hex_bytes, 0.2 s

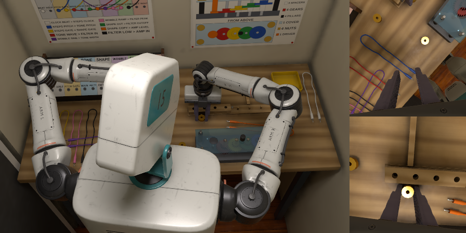R 70 1163 802, 0 100 -1, 100 0 -5, 26. L -103 1030 678, 0 100 0, 75 0 -66, 36. Base. Camera 1178, -2 82 57, 100 3 0

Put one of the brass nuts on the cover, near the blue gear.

800800800800800800FFD800800800800800800B8D800800800
